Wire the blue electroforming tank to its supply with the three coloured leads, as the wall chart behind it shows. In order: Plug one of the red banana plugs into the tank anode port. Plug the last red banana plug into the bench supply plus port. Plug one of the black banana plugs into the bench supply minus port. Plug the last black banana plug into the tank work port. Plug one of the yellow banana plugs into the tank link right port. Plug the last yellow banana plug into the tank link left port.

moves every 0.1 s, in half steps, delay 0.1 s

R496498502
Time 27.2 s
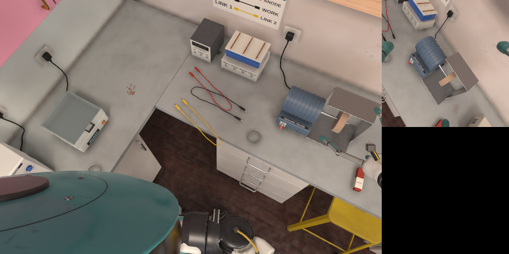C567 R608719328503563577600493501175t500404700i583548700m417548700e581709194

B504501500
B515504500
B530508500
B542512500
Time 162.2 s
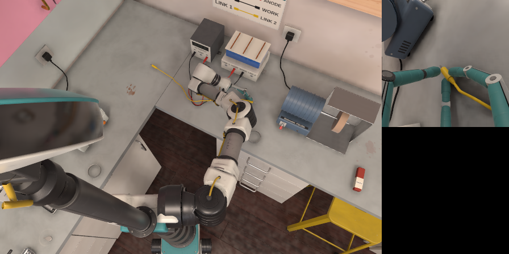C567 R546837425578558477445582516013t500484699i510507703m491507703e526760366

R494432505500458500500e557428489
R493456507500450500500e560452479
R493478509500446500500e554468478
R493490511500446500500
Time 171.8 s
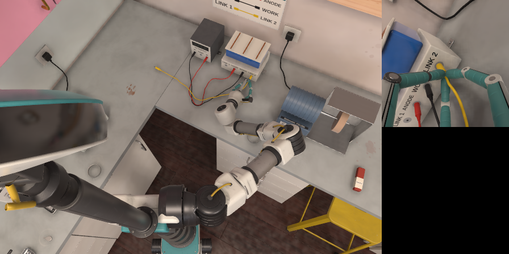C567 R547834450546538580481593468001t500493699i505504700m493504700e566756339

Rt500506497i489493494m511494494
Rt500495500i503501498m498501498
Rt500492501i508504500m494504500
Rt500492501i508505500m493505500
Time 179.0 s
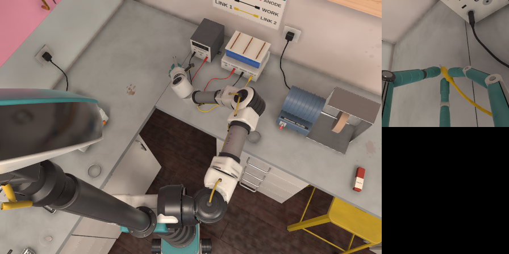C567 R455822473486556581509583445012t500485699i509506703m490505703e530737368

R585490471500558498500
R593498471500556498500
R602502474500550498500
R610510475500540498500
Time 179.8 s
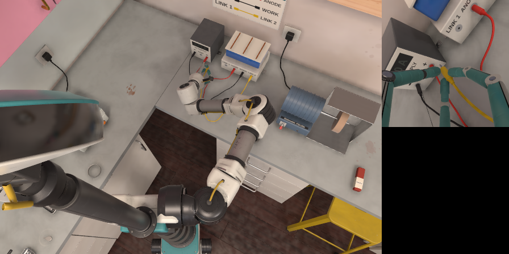C567 R496824463530556577480583448012t500485699i509506703m490505703e540743363

R586530501500522498500e524540480
R561534513500518498500e505546490
R535532519500514498500
R515520515
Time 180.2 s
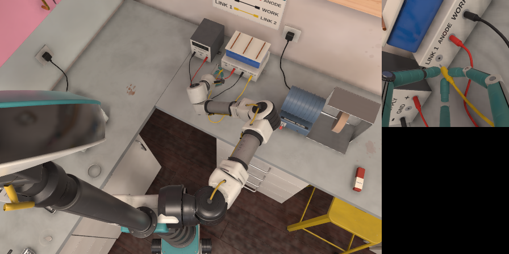C567 R511830464540556572473583450012t500485699i509506703m490505703e545748359

hold
hold
R498496498
hold
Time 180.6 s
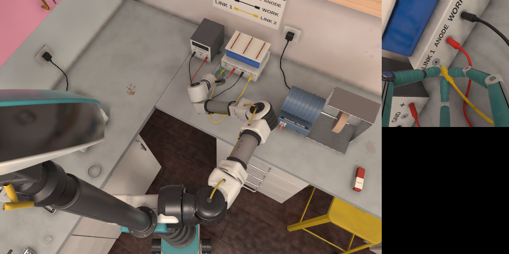C567 R513832466542556572473583451012t500485699i509506703m490505703e543750360

hold
R502496502500496500500
R505496506500490500500
R509498509500488500500
R507498509500490500500
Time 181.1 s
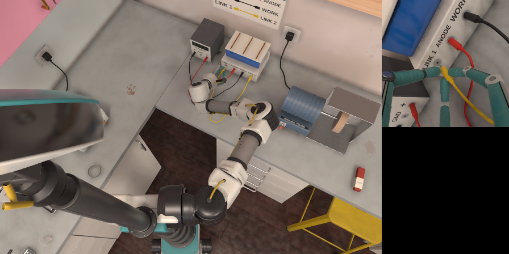C567 R513832467539556573474583450012t500485699i509506703m490505703e544750359

R505498508
R503496508
R504496506
R502496506
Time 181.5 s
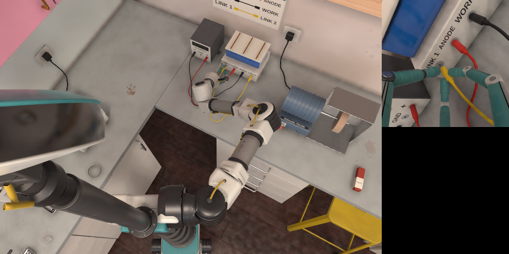C567 R515832469537556574476583449012t500485699i509506703m490505703e546750358

R504496504
R504494506
R505496506
R507494509502500500500
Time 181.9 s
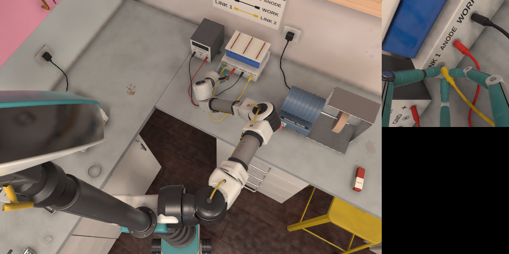C567 R515832470537556574476583449013t500485699i508508703m490505703e546750359

R509496509
R509496509
R505498506500500500500
hold
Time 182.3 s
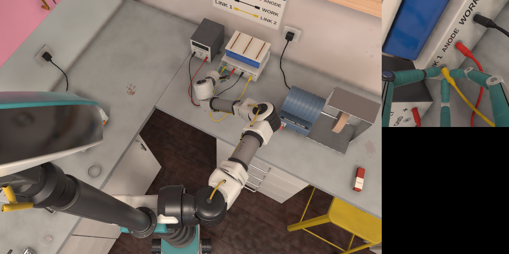C567 R516832471536556574476583449014t500485699i508510703m490506702e546750358

hold
hold
R502496500i499496498m503499498
R500496498i500499500m500500501
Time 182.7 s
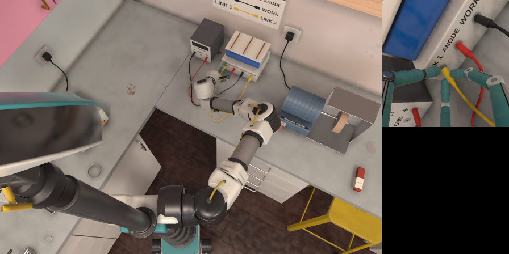C567 R516832471536557574476582449014t500485699i508510703m490506702e546750358

R498496496t500499500i500501500m499501500
R497498492502500498500t500498500i500502500m499501500
R491504487508502497500t500497500i501502500m499501499
R487510485515506493500t500497500i502502500m498502500
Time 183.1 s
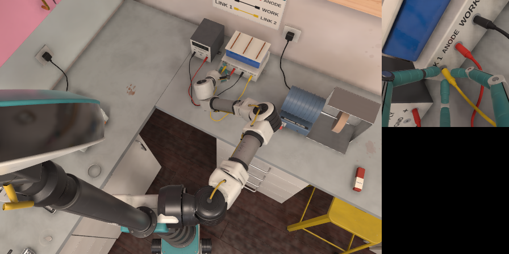C567 R516832471537555575476583450018t500483699i510511703m487506703e546750358

R485514485519508491500t500497500i505501499m495504499
R487512487519508489500t500499500i504499498m497502498
R485514485519508489500t500502500i503497497m500500498
R487512485519508489500t500503500i501497498
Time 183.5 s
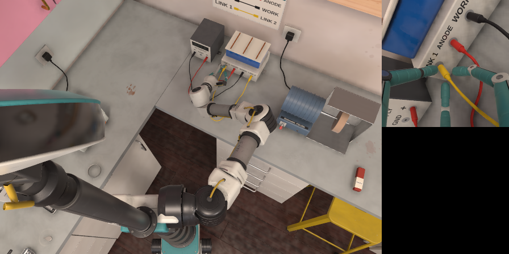C567 R515834469542547578478588459025t500480699i514511701m484509701e543755359

R491508489515504493500t500503500i500498498m502499499
R495502494508502497500
hold
Ri500500501
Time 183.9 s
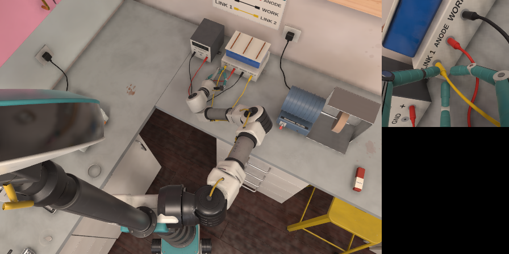C567 R513835467546538580481593468020t500484699i514507698m486508700e540760360

hold
Rt500502500i499501501m503499500
Rt500505500i496499500m504497500
Rm504497500
Rt500505500i496498500m504497500
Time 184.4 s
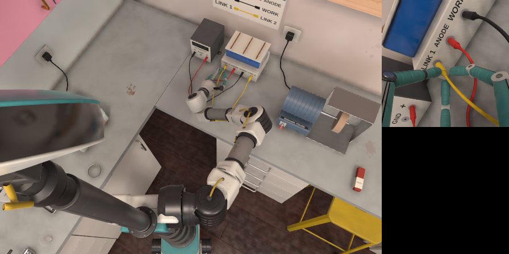C567 R513835467546538580481593468013t500488699i512506699m489506700e539760360

Rt500505500i496498500m505498500
Rt500505500m505498500
Rt500499500i496498500m505498500
Rt500505498i495497498m505497498
Rt500513495i486492494m514491493
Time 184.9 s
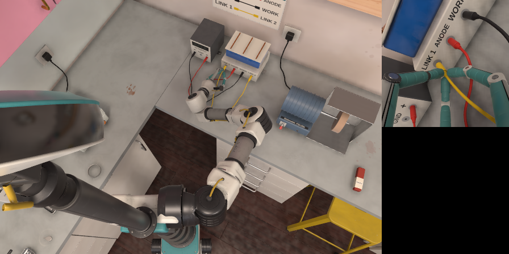C567 R513835467546537580481593468005t500491700i509505700m493504700e539760360

Rt500520492i478488489m523487488
Rt500520492i476487488m525486487
R498496498m524486487
R500494500
